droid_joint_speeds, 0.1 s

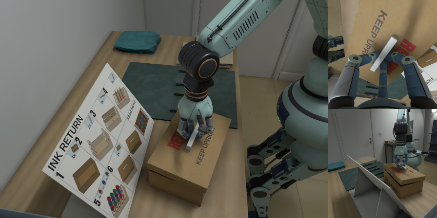R joints -36 31 91 -3 53 52, 423 324 155, -2 2 -100, 97 -24 -3, 13, tips 0 -16 147, 10 9 145, -10 9 144. Torso joints 297. Base. Camera 418 824 732, 13 -71 -69, -98 -17 -1

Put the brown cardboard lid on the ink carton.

[0.00, 0.02, 0.01, 0.00, -0.03, 0.00, 1.00, 0.000, 0.000, 0.000, 0.000, 0.000, 0.000, 0.000, 0.000, 0.000, 0.000, 0.000, 0.000, 0.00]
